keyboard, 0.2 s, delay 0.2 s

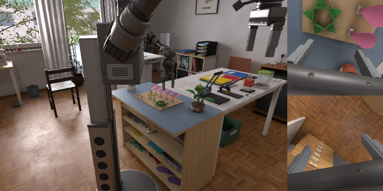R 368 91 593, 0 100 0, 5 0 100, 110. L 198 519 1430, 4 100 -4, 80 0 61, 92. Base. Camera 681, -1 38 93, 100 2 0

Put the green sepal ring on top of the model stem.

L> a17 f20 w3 e1
